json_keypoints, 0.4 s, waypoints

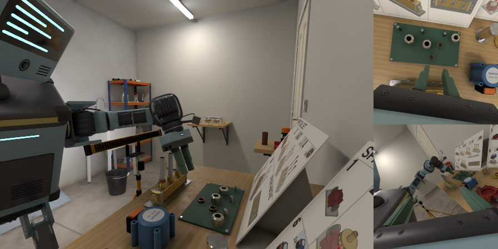R 425 -140 277, 0 100 -7, 92 -3 -39, 110. L 531 384 112, 40 6 -92, 15 -99 1, 29. Camera 901 -47 324, -65 75 -13, 76 65 0
{"right": {"points": [425.7, -259.6, 285.3, 365.7, -138.3, 302.3, 485.2, -141.6, 251.4]}, "left": {"points": [483.5, 376.8, 222.2, 535.1, 359.1, 112.5, 527.7, 407.9, 112.3]}}

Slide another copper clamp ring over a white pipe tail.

{"right": {"points": [425.6, -259.6, 285.3, 365.6, -138.2, 302.4, 485.2, -141.6, 251.4]}, "left": {"points": [533.0, 393.1, 166.7, 572.1, 379.5, 51.4, 557.5, 426.7, 51.4]}}
